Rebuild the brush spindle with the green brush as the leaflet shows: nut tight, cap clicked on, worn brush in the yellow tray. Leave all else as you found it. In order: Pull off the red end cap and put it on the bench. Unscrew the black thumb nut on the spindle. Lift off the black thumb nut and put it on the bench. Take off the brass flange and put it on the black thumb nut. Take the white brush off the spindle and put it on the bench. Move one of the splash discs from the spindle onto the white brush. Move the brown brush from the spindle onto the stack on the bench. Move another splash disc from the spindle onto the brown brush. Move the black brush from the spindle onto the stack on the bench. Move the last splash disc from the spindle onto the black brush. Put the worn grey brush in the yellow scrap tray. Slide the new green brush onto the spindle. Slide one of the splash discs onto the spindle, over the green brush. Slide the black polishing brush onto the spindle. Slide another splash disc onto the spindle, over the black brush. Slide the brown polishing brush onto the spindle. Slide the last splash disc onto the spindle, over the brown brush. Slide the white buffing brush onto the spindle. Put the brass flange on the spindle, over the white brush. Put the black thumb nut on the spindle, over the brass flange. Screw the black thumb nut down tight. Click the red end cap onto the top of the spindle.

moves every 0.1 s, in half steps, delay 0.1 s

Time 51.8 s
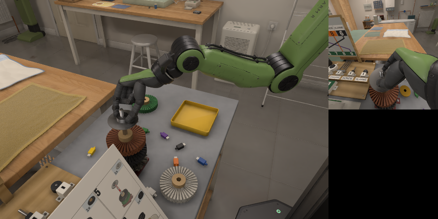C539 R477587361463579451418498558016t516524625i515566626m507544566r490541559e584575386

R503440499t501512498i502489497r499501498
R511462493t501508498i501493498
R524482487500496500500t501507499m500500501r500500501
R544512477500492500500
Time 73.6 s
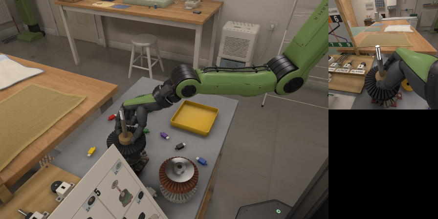C539 R477606361464579451417497556022t515521625i515571625m507544566r490541559e588576386

R498410499500502500500t501512498i501490498
R501410498500502500500t501514497i501490498m500501498r500501498
R501410498500502500500t501515497i501488498
R501414498500502500500
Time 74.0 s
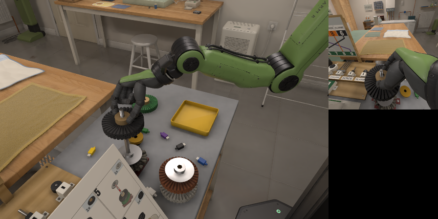C539 R477587361463579452418497557022t515521625i515570625m507545564r490543557e584575386

R501430498500502500500
R506448496t501513497i502487497
R526468488500498500500
R549484477500492500500
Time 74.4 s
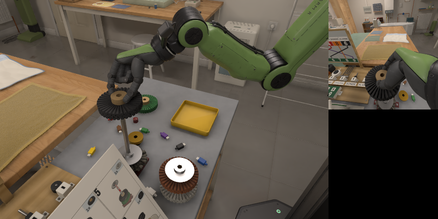C539 R478572361462579452419497559021t515522624i514571625m507545563r490543556e579573386

R574504465500488500500
R590520456500484500500
R598536450501482498500
R596546451500482500500
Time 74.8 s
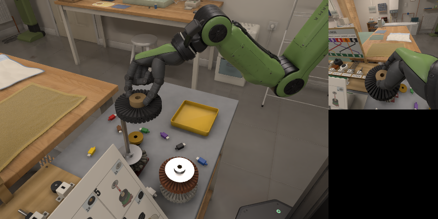C539 R492572354466579449415497552021t515522624i515571625m507545563r490543556e590577382

R580562460500486500500
R559576470500490500500
R540584478498494499500
R527586484498496499500
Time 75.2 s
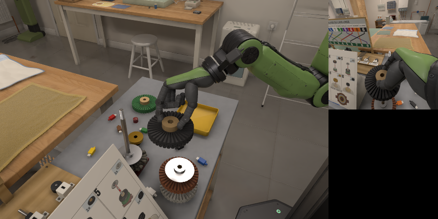C539 R509585346472579446409497542021t515522624i515571625m507545563r490543556e611581376

R517584489
R510580495
R505572498500500500500
R502562501
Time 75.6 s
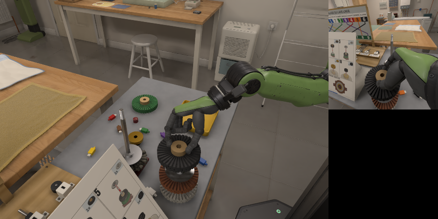C539 R514603344473579445409497541021t515522624i515571625m507545563r490543556e621580375

R502542501
R501524503
R500510500
hold
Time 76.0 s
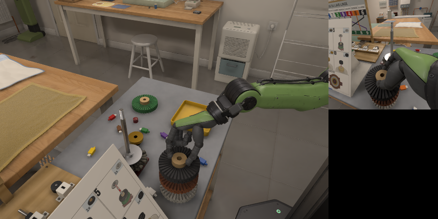C539 R514613344473579445409497541021t515522624i515571625m507545563r490543556e622580376

R500500500
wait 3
Rt500507499i501493499
R500498500t500499500i500499500
Rt500498500i500502500
R500494500t500498500i500503500
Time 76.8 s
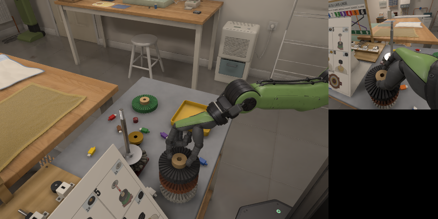C539 R514613344473579446409497541024t515520624i515572626m507545563r490543556e622580376

R500484500t500497500i500504500
R497474501t500493500i500508500m500499503r500499502
R490472509500502500500t500494500m500498506r500499505
R480474520500504500500m500498507r500499505
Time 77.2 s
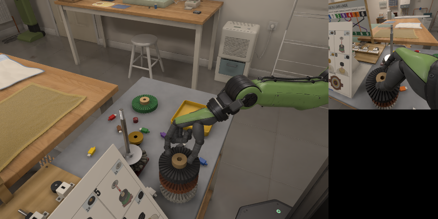C539 R513608345472579446409497542032t515514624i515579626m507544566r490542558e621581376

R459488543500510500500t500499500m500500506r500499506
R439502565500516500500m500500505r500499505
R423514581500520500500r500499504
R417518585500520500500
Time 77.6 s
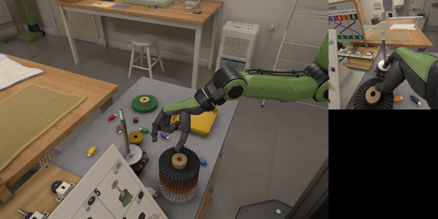C539 R504608355468579448413497549034t515513624i515580626m507543573r490541564e614581383

R414522576500518500500
R419526556500514500500
R429528520502506501500
R443530486502498501500
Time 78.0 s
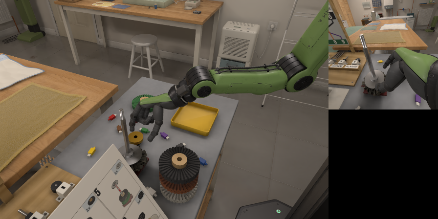C539 R484614367463579452419497558034t515513624i515581626m507543574r490540566e595578391

R458536468502494501500
R470542466500494500500
R484540479500496500500
R496532494
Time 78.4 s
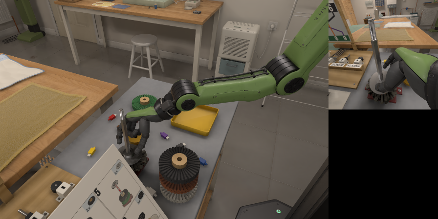C539 R477621361464579450417497555034t515513624i515581626m507543574r490540566e588577385

R500516500
hold
R500500500
hold
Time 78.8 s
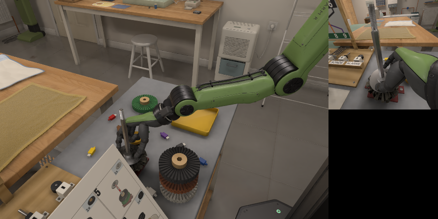C539 R477624361465579450416497555034t515513624i515581626m507543574r490540566e587576384

Rt500504500i500496500
R502502501t500505500i500495500
R502504501t500505500i500495500
Rt500504500i500494500
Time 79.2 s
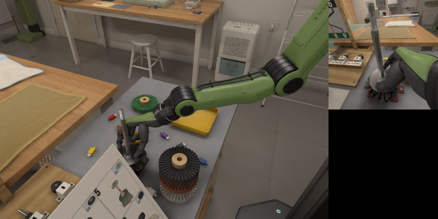C539 R477624361465579450416497555028t515517625i515577626m507543574r490540566e587576384

Rt500504500i501494500
R500502500t499504500i500494500
Rt499504500i500494500
R500502500t499505500i500494500
